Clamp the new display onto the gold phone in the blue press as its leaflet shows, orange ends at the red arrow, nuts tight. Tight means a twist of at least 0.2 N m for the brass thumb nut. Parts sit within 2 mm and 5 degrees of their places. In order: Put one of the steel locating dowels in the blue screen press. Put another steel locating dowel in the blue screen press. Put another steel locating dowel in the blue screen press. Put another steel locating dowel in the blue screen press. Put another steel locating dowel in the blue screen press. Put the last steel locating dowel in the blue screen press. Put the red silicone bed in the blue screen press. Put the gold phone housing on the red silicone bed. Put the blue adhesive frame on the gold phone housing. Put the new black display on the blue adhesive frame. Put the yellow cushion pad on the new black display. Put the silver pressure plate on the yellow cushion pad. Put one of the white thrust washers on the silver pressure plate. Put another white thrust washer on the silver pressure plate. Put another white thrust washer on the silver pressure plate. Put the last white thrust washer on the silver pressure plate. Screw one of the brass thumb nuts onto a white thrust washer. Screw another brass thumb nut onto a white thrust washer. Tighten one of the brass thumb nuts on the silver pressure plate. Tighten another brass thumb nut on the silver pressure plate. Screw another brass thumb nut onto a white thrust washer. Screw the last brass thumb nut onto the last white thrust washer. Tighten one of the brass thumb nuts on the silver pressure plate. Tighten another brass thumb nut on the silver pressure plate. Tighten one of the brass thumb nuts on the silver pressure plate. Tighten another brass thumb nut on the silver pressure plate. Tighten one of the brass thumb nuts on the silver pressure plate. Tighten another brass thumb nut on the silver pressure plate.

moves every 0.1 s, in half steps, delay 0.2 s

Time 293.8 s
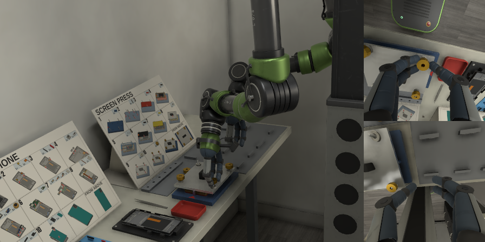C521 R533677642500600500550500587031t500475645i512524646m488524646e621595637 L510683594500600500462500408017t500517645i512482647m488483647e546598534

L501504498
L501502498
L501502498
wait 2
R477500498500490500500
R450500497500482500500
R420500497500470500500
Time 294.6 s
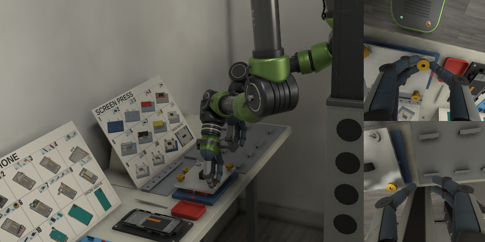C521 R533677642500600500550500587031t500475645i512524646m488524646e621595637 L510684594500600501462500408017t500517645i512483646m488484646e546598535

R401502496500464500500
R389500494500458500500
R384500495500458500500
R385504494500458500500
R389512494500460500500
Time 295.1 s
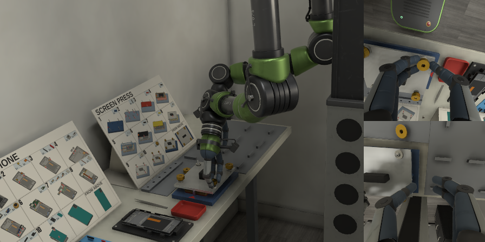C521 R514678642500600500528500596031t500475645i512524646m488524646e598599644 L510684594500600500462500408017t500518645i512483646m488484646e546598535

R405528494500464500500
R422542494500470500500
R451546496500480500500
R472542497
R490530497499496502500
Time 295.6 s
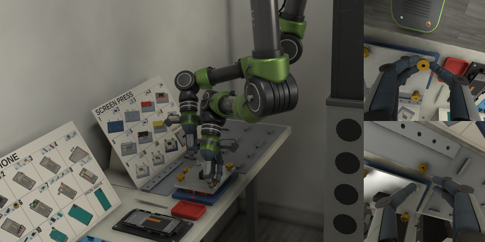C521 R493683641501600500501500600031t500475645i512524646m488524646e571596647 L510684594500600500462500408017t500517645i512483646m488484646e546598534

R497520498 L501502498499498502500
hold
hold
Li500506498m500507498
R501500498
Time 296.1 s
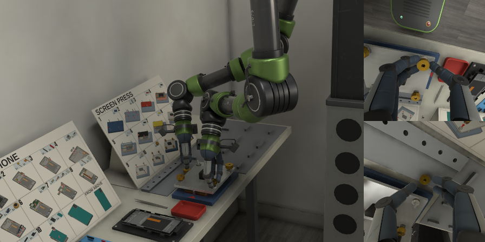C521 R491689641500600500498500600031t500475645i512524646m488524646e566594648 L510684594500600500462500407017t500517645i512483646m488484646e546598535

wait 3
R501512498501498498500
R501526498
R501530498
R501526498
R501518498
